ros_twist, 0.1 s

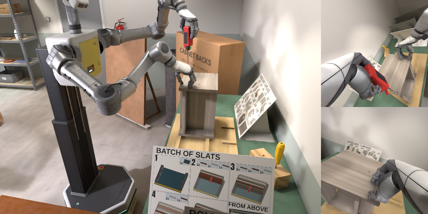R 683 -70 1076, 4 35 -93, 100 -3 3, 24, tips 15 31 134, 24 70 136, 7 71 135, -11 71 131. L 667 154 1274, 2 -2 -100, -82 57 -3, 35, tips 14 -24 134, 21 -76 135, 7 -76 135, -12 -66 131. Base. Camera 807 -1200 1509, -20 87 -45, 98 21 -3

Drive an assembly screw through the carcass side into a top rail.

right_twist: {linear: {x: 0.000, y: 0.000, z: 0.000}, angular: {x: 0.00, y: 0.00, z: 0.00}}
right_gripper: {position: 0.024}
right_thumb: {thumb_x: 0.000, thumb_y: 0.000, thumb_z: 0.000}
right_index: {index_x: 0.000, index_y: 0.000, index_z: 0.000}
right_middle: {middle_x: 0.000, middle_y: 0.000, middle_z: 0.000}
right_ring: {ring_x: 0.000, ring_y: 0.000, ring_z: 0.000}
left_twist: {linear: {x: 0.006, y: -0.019, z: -0.004}, angular: {x: 0.00, y: 0.00, z: 0.00}}
left_gripper: {position: 0.020}
left_thumb: {thumb_x: 0.000, thumb_y: 0.000, thumb_z: 0.000}
left_index: {index_x: 0.000, index_y: 0.000, index_z: 0.000}
left_middle: {middle_x: 0.000, middle_y: 0.000, middle_z: 0.000}
left_ring: {ring_x: 0.000, ring_y: 0.000, ring_z: 0.000}
cmd_vel: {linear: {x: 0.000, y: 0.000}, angular: {z: 0.00}}
